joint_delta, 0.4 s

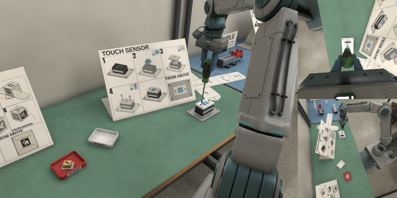R joints 79 30 33 85 -17 70 -124, 363 -456 239, 0 -2 -100, 99 -17 0, 31. Torso joints 460. Base. Camera 29 373 636, 50 -67 -54, -79 -61 2

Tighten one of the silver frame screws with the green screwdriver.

R569523604503451510122494 T499 B500500500
